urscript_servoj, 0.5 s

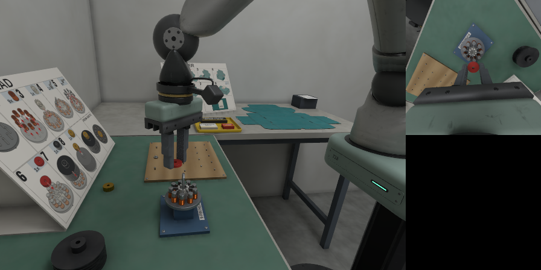R joints -23 38 -23 97 19 48 37, 579 63 925, 1 1 -100, 70 71 1, 27. Torso joints 530. Base. Camera 588 476 1133, -14 -93 -35, -99 14 4
servoj([-0.4019, 0.6575, -0.3933, 1.6997, 0.3257, 0.8407, 0.6416])
rq_move(192)
set_torso([0.530])
set_base([0.000, 0.000, 0.0000])

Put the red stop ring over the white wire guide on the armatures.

servoj([-0.4366, 0.6386, -0.3846, 1.7501, 0.3153, 0.8123, 0.6500])
rq_move(204)
